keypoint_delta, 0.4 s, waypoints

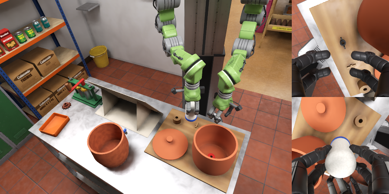R 121 718 612, 0 100 0, 4 0 100, 32, tips 19 -23 146, 18 25 146, -18 25 146, -18 -25 146. L 267 812 617, -4 100 -6, -81 -7 -59, 35, tips 18 26 131, 18 -26 131, -18 -26 131, -18 26 131. Base. Camera 936, -10 70 70, 99 14 0

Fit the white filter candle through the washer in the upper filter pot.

R500500500500499514499499485t499530485i501457477m501457477r501542478 L488533476523505497498498533t500501500i500499500m500500500r500500500 B500500500
